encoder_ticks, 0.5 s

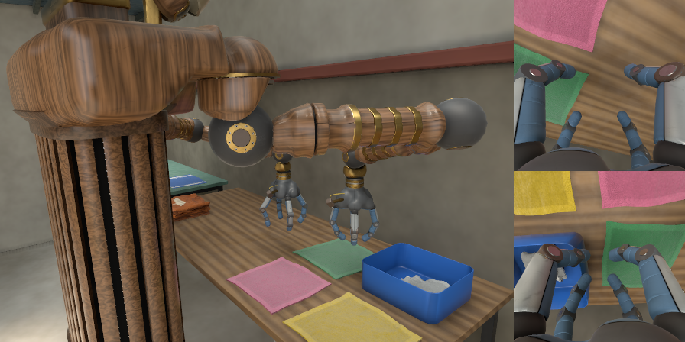R joints 38 92 -108 108 85 -72 35, 633 -125 162, 2 0 -100, 81 59 1, 52, tips 0 -35 179, 36 0 178, 0 36 179, -35 0 179. L joints 48 83 -105 112 77 -78 38, 608 191 139, 0 0 -100, -88 48 0, 115, tips 0 69 179, 67 0 179, 0 -66 179, -66 0 179. Torso joints 378. Base. Camera -314 -770 649, 62 76 -22, 77 -64 -4
2475,3089,816,3278,3010,1230,2449,52,0,-35,179,36,0,178,0,36,179,-35,0,179,2596,2995,850,3327,2929,1156,2476,115,0,69,179,67,0,179,0,-66,179,-66,0,179,378,0,0,2048

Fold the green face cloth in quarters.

2444,3073,794,3293,2973,1243,2514,52,0,-35,179,36,0,179,0,36,178,-35,0,179,2567,2981,837,3297,2920,1168,2403,105,0,62,178,59,0,178,0,-59,178,-59,0,178,378,0,0,2048
